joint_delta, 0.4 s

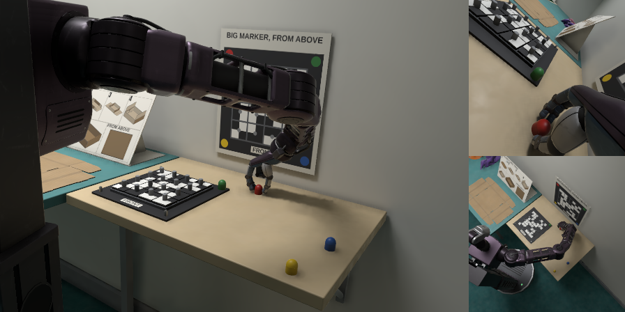R joints 73 55 -100 60 135 -52 -83, 528 -314 17, 0 0 -100, 42 91 0, 25, tips 12 21 104, 20 58 105, 5 58 105, -9 34 55, -18 33 50. Torso joints 640. Base. Camera -483 -465 404, 94 21 -28, 23 -97 6

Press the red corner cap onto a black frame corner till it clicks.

R500500500501500500500490t501502500i500493500m500496500r500500500l500499500 B500500500
